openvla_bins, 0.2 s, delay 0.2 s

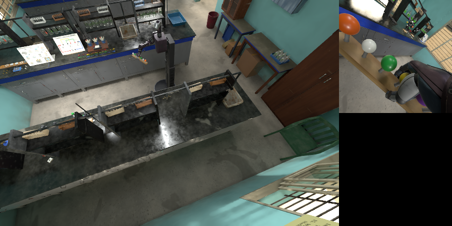R -527 -960 2257, 0 46 89, -60 71 -37, 34, tips 13 17 104, 17 63 106, 4 64 105, -10 63 102, -23 58 91. Base. Camera 1736, 0 -45 -89

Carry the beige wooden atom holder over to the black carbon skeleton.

128 128 128 128 128 128 60 128 128 128 128 128 128 128 128 128 128 128 128 128 128 128 160 128 128
